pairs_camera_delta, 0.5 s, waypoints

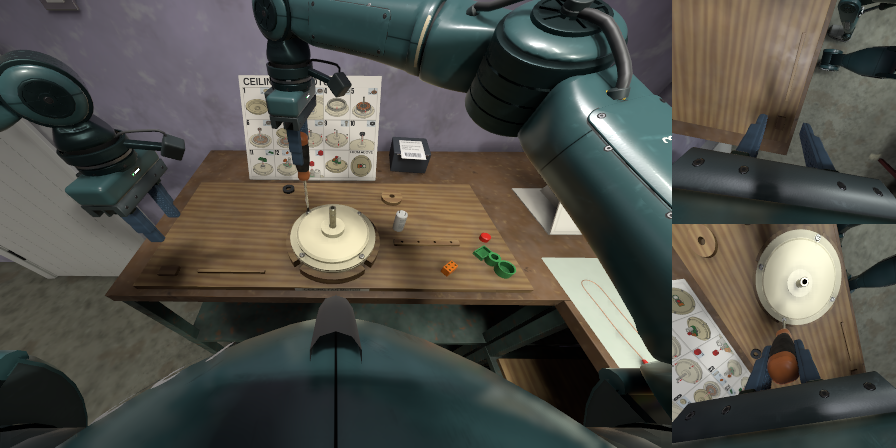R -71 -142 450, 0 67 74, -20 72 -66, 29. L -301 -2 390, 1 66 75, 0 75 -66, 46. Base. Head 0 48. Camera 462, 0 -67 -74

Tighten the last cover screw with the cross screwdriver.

R: position x=+0 y=-5 z=-3 rotation rx=+0.0 ry=+0.8 rz=+1.1 grip=-27 | L: position x=+0 y=-1 z=+0 rotation rx=-0.3 ry=+0.3 rz=-0.3 | base forward=+0 left=+0 turn_left=+0.0 | head pan=-0.1 tilt=-0.1
